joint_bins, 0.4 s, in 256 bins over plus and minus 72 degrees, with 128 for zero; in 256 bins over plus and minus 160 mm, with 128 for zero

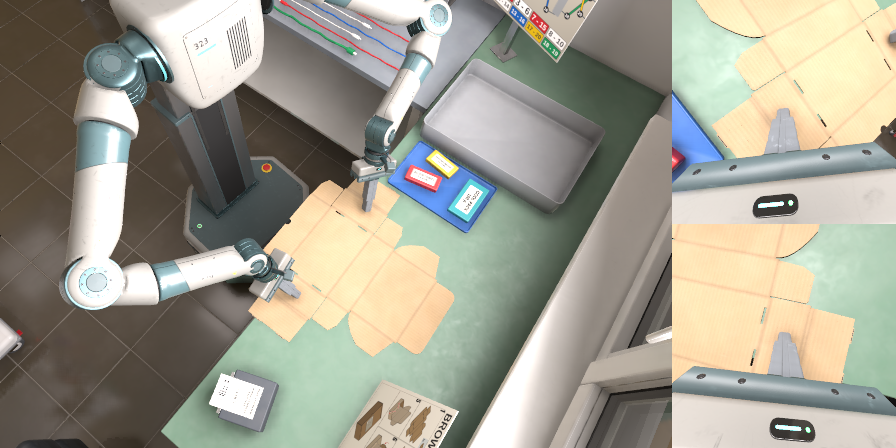R joints 72 51 -111 114 43 -47 72, 559 -231 839, 34 20 -92, 21 -97 -13, 0. L joints 64 44 -102 114 46 -47 65, 529 116 839, 26 -38 -89, -36 -89 28, 0. Torso joints 826. Base. Camera 851 -450 2123, -25 32 -91, 74 67 4

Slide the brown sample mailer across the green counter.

129 128 128 129 129 127 128 1 129 128 128 129 129 127 128 0 128 128 128 128
